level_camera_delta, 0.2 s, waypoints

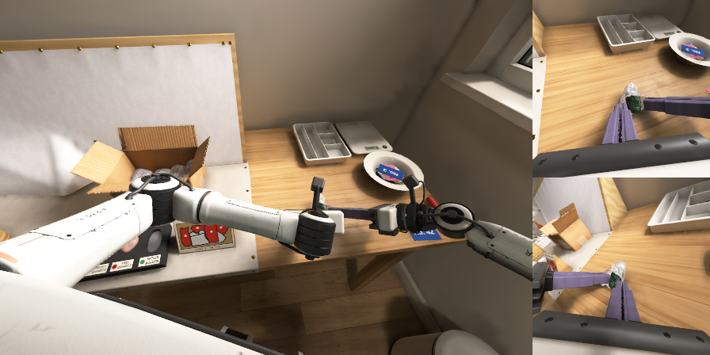R 200 503 317, -70 57 44, 72 52 47, 2. L 132 505 316, 20 75 63, 98 -16 -11, 3. Base. Head 15 48. Camera 529, 0 74 67, 100 0 0

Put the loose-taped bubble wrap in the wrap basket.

R499499504514493497498 L496500498513491498497 B500500500
